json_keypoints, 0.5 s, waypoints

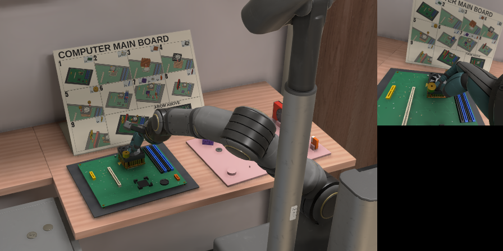R 485 284 940, 19 45 -87, 92 -39 0, 0, tips 8 45 97, 15 41 103, 6 38 53. Base. Camera -779 673 1831, 78 -34 -52, -40 -92 1
{"arm": {"points": [462.5, 229.2, 1044.4, 476.1, 287.5, 939.9, 494.5, 279.6, 939.8], "thumb": [7.5, 45.4, 97.4], "index": [14.6, 40.8, 102.5], "middle": [5.7, 37.8, 52.9]}, "base": [0.0, 0.0, 0.000]}

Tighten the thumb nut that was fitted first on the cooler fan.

{"arm": {"points": [459.5, 235.4, 1044.7, 459.7, 299.4, 940.4, 504.0, 280.9, 940.2], "thumb": [13.6, 9.3, 103.4], "index": [14.0, 65.1, 106.2], "middle": [4.7, 36.7, 61.8]}, "base": [-0.1, 0.1, 0.000]}
